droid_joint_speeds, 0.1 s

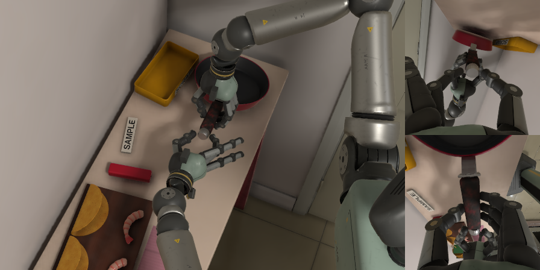R joints 3 125 -21 115 -48 33 -41, 393 -482 983, 8 21 -97, -95 32 0, 24, tips 0 -22 145, 23 20 146, 0 20 146, -23 20 146. L joints 81 -10 -106 69 0 27 1, 418 -408 992, -31 -92 -23, 94 -26 -19, 33, tips 0 26 145, 23 -103 129, 0 -25 146, -23 -102 130. Torso joints 693. Base. Camera 487 479 2426, -4 -53 -85, -100 -3 7

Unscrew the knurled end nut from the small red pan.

[0.00, 0.00, 0.00, 0.00, 0.00, 0.00, 0.00, 0.93, 0.000, 0.000, 0.000, 0.000, 0.000, 0.000, 0.000, 0.000, 0.000, 0.000, 0.000, 0.000, 0.30, -0.11, -0.48, -0.02, 0.57, -0.02, -1.50, 0.73, 0.000, 0.000, 0.000, 0.000, 0.000, 0.000, 0.000, 0.000, 0.000, 0.000, 0.000, 0.000, 0.000, 0.000, 0.000, 0.00]
